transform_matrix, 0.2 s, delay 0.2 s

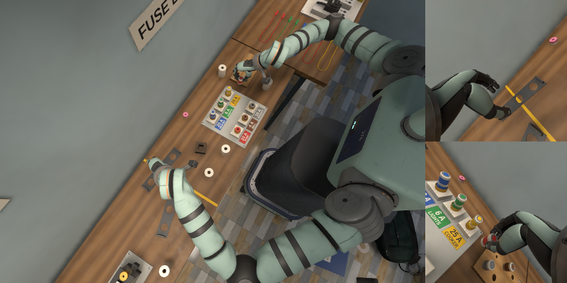R 518 -119 105, 0 0 -100, 99 15 0, 15, tips 13 26 105, 18 53 105, 3 52 106. L 570 374 149, 0 0 -100, -99 10 0, 45, tips 12 -11 104, 18 -69 105, 3 -68 105. Base. Camera 370 397 860, 14 -27 -95, -86 -51 2
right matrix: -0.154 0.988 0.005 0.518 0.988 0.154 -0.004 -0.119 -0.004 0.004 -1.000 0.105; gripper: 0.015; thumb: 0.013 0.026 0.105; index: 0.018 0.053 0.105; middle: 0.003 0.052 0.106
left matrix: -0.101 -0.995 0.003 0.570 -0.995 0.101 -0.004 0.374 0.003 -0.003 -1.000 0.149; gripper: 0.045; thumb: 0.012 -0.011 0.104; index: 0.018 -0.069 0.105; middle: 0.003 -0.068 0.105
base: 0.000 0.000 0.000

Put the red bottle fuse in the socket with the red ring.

right matrix: -0.153 0.988 0.002 0.471 0.988 0.153 -0.003 -0.026 -0.004 0.001 -1.000 0.113; gripper: 0.000; thumb: 0.014 0.041 0.100; index: 0.017 0.044 0.102; middle: 0.004 0.047 0.104
left matrix: -0.101 -0.995 0.003 0.570 -0.995 0.101 -0.004 0.375 0.003 -0.004 -1.000 0.149; gripper: 0.046; thumb: 0.012 -0.010 0.104; middle: 0.003 -0.069 0.105
